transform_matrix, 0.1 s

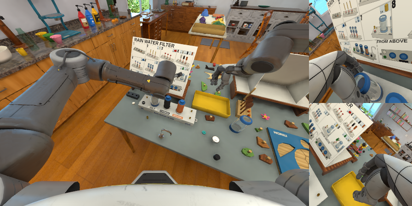R 541 -320 242, 0 0 -100, 100 0 0, 30, tips 15 27 134, 26 74 136, 7 73 135, -11 43 71. L 592 -8 147, -1 -1 -100, -86 -51 1, 62, tips 12 -11 134, 25 -90 136, 7 -90 136, -11 -43 71. Base. Head 0 50. Camera 133 -2 595, 64 0 -77, 0 -100 0
right matrix: 0.000 1.000 0.003 0.541 1.000 0.000 0.002 -0.320 0.002 0.003 -1.000 0.242; gripper: 0.030; thumb: 0.015 0.027 0.134; index: 0.026 0.074 0.136; middle: 0.007 0.073 0.135; ring: -0.011 0.043 0.071
left matrix: 0.514 -0.858 -0.006 0.592 -0.858 -0.513 -0.014 -0.008 0.009 0.012 -1.000 0.147; gripper: 0.062; thumb: 0.012 -0.011 0.134; index: 0.025 -0.090 0.136; middle: 0.007 -0.090 0.136; ring: -0.011 -0.043 0.071
base: 0.000 0.000 0.000
head: -0.001 0.874

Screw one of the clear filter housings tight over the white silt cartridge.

right matrix: -0.001 1.000 0.003 0.540 1.000 0.001 0.002 -0.321 0.002 0.003 -1.000 0.242; thumb: 0.014 0.027 0.134; index: 0.026 0.073 0.136
left matrix: 0.687 -0.727 -0.005 0.592 -0.727 -0.687 0.004 -0.008 -0.007 0.001 -1.000 0.148
